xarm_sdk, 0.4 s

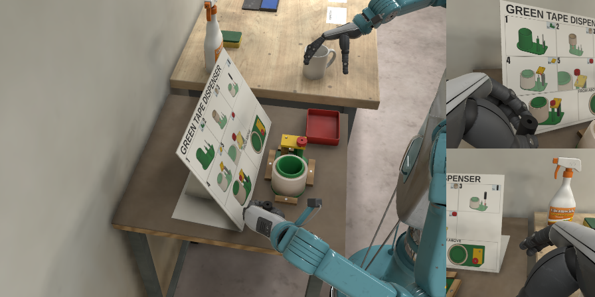R 447 -145 193, -2 64 -77, 100 3 0, 96, tips 15 -12 123, 23 106 124, 6 106 125. L 399 356 123, 17 -75 -64, -97 -23 1, 16, tips 15 -30 124, 23 -61 125, 6 -61 125. Base. Camera 161 943 989, 35 -59 -72, -87 -49 -3
right.set_servo_cartesian([446.8, -145.2, 192.7, 179.9, -40.0, 91.9])
right.set_gripper_position(850)
right.move_thumb(15.1, -12.0, 123.1)
right.move_index(23.3, 105.5, 124.3)
right.move_middle(6.2, 106.4, 125.3)
left.set_servo_cartesian([398.5, 356.3, 122.7, 179.4, -50.1, -76.3])
left.set_gripper_position(141)
left.move_thumb(14.6, -30.2, 123.9)
left.move_index(23.5, -61.0, 124.9)
left.move_middle(5.6, -61.3, 124.9)
base.move(0.0, 0.0, 0.0)

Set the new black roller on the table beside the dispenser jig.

right.set_servo_cartesian([446.5, -144.9, 193.0, 179.9, -40.0, 92.0])
right.move_thumb(15.0, -12.0, 123.1)
right.move_index(23.3, 105.6, 124.3)
right.move_middle(5.7, 106.4, 125.3)
left.set_servo_cartesian([428.6, 334.3, 123.6, 179.8, -49.9, -80.3])
left.set_gripper_position(10)
left.move_thumb(14.9, -41.2, 120.9)
left.move_index(23.1, -56.0, 123.6)
left.move_middle(5.4, -54.5, 122.1)
base.move(-5.0, -5.4, 3.6)
